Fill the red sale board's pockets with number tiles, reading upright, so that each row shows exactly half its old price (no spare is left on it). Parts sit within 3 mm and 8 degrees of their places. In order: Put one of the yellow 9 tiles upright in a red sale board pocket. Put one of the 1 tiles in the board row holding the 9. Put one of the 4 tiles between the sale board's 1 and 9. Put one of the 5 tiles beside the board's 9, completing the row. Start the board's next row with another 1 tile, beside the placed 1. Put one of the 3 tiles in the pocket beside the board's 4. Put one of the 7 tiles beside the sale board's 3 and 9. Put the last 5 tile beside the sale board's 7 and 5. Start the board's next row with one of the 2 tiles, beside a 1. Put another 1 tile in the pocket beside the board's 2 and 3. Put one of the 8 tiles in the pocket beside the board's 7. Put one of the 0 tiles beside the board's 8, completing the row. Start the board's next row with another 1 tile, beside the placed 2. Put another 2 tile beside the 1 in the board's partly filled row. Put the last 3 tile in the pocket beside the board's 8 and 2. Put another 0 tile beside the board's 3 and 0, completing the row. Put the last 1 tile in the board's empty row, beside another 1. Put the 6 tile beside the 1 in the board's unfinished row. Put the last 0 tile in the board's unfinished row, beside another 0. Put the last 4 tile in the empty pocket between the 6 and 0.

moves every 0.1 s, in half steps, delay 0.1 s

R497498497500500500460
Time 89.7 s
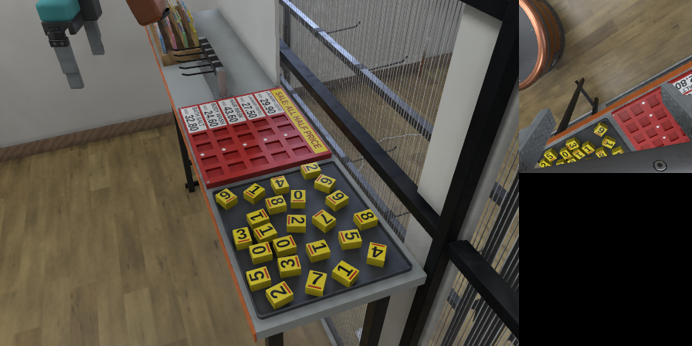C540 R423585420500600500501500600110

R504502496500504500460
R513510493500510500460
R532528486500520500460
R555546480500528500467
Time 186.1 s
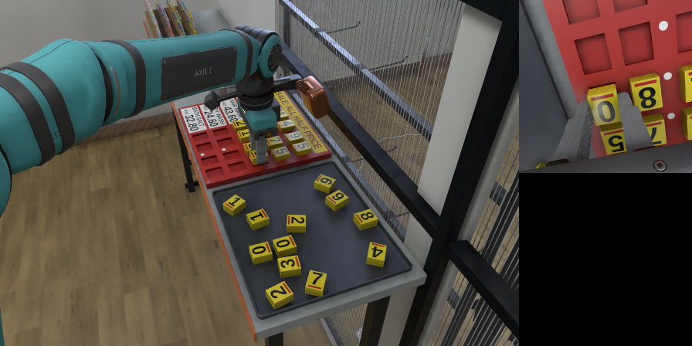C540 R493644431499600500469499595027

R499512499
R499512499
R499508499
hold
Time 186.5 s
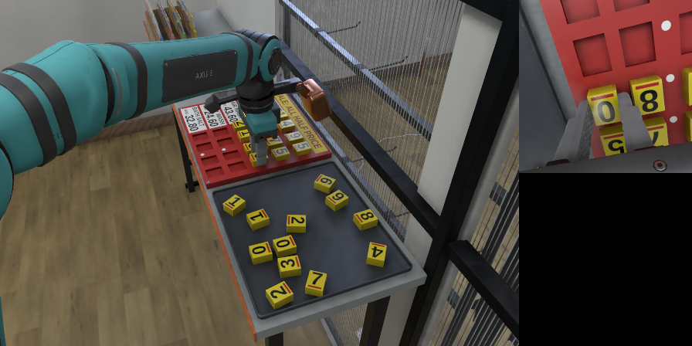C540 R493647431499600500469499595027

hold
R499498499499500499510
R499498499499500499505
R499496499
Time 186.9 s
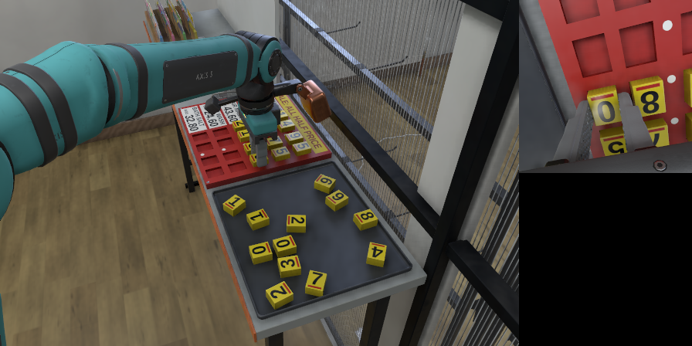C540 R493647431500600500469500595037

R499482499
R498466496
R497456483
R497458465501498501505
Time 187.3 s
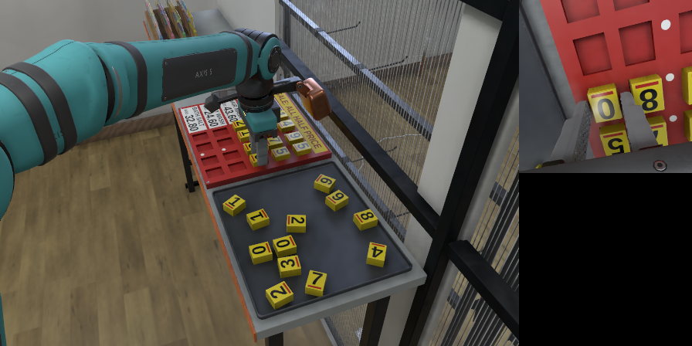C540 R493644431500600500469500595032

R495466429501496501500
R494476398500494500500
R493488376500492500500
R493498367500492500500
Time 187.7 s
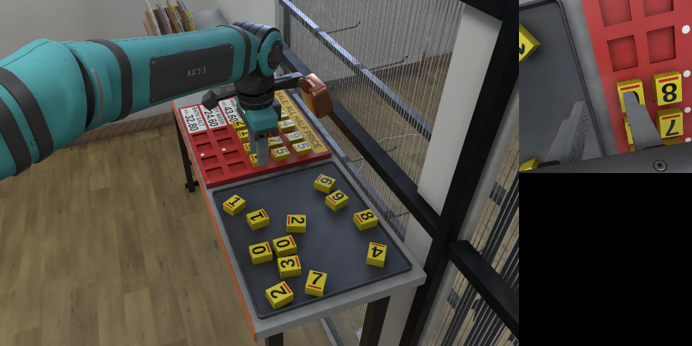C540 R492639418500600500466500594037

R493508367500492500500
R493514373499492499500
R494518398499492499500
R495516429
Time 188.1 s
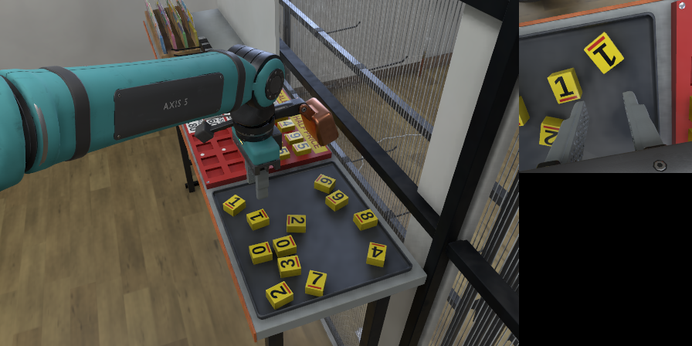C540 R492641395499600500462499592037

R497510465
hold
R498498496
hold
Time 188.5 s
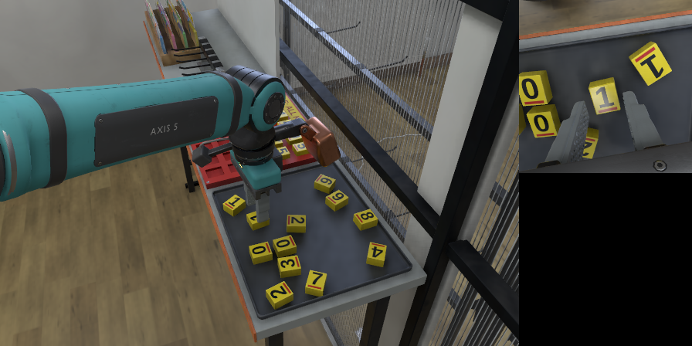C540 R492643389500600500460500592037

hold
R497510497500498500500
R499524499
R499528499
R499522499
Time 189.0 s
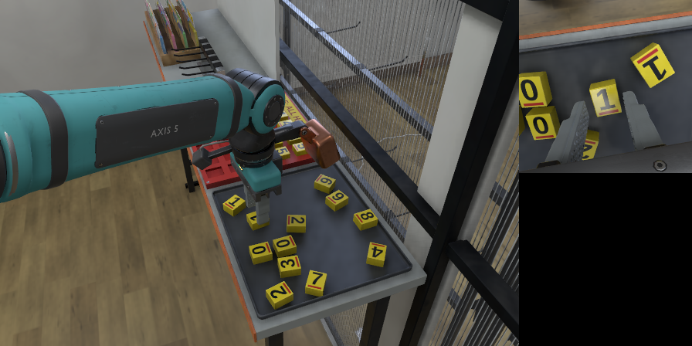C540 R492645389499600500459500591037

R499510499
hold
hold
R499498499501500499463
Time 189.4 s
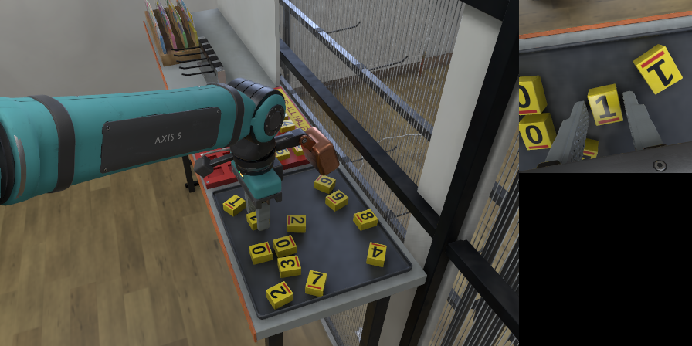C540 R492648389500600500459500591037

hold
hold
hold
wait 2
R497478497
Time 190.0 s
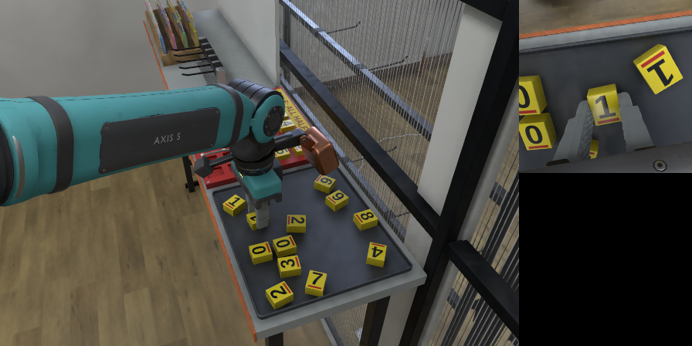C540 R492648389500600500459500591027

R499460499
R496444502500496500500
R496446507500488500500
R491458522500468500500
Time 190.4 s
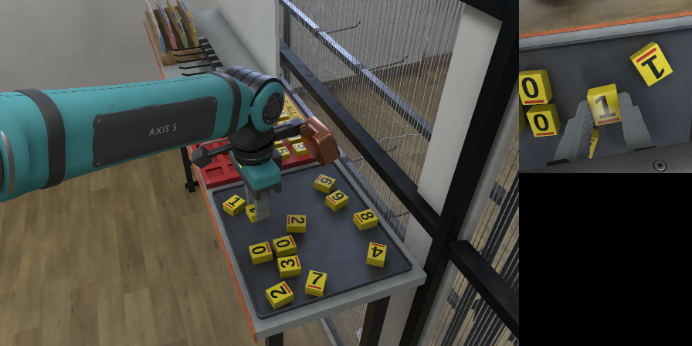C540 R491640389500600500457500590027

R488472539500448500500
R483486553500434500500
R481494559500428500500
R479496560500426500500
